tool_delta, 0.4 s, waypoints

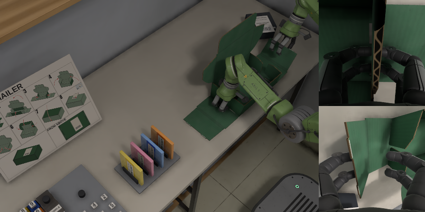R 526 1161 1175, -29 91 -28, -66 -41 -63, 48, tips 19 -32 131, 18 32 131, -18 32 131, -18 -32 131. L 273 1239 939, -4 100 4, -73 0 -69, 0, tips 19 7 126, 18 -5 126, -18 -5 128, -18 7 128. Base. Camera 1237, 0 80 60, 100 0 0

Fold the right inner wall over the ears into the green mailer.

R499561480490500500501t500500499i500500500m500500500r500500500 L505500512500500500500t500484490i500525482m500526479r500474479 B500500500
